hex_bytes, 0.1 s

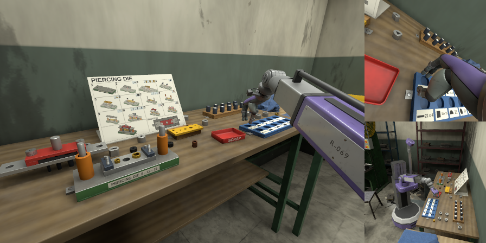R 316 260 780, -1 100 0, -19 0 98, 33, tips 15 24 121, 24 71 123, 6 71 122, -9 31 78, -18 32 71. Base. Camera 323, 0 33 95, 100 0 0

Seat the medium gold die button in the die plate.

6F28737FB7FD80A860A57800800800800800800800800800800800800800800800800800800
